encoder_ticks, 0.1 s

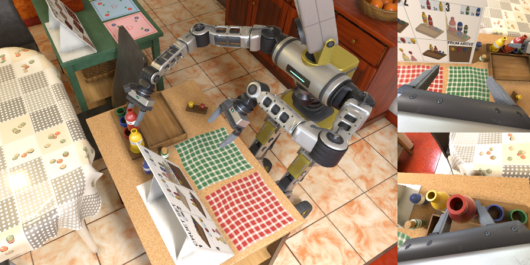R joints 82 51 -92 67 88 -40 1, 658 -344 111, 62 18 -76, 27 -96 -1, 50. L joints 105 23 -92 114 -115 80 -100, 468 -4 256, 62 -17 -77, -26 -97 0, 110. Torso joints 374. Base. Camera 933 584 1181, -34 -52 -78, -84 55 0
2982,2628,1000,2811,3052,1590,2062,50,3241,2308,1007,3344,740,2953,909,110,374,0,0,2048

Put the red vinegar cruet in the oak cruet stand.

2993,2596,972,2769,3025,1603,2119,41,3247,2308,1012,3342,750,2956,904,110,368,0,0,2048
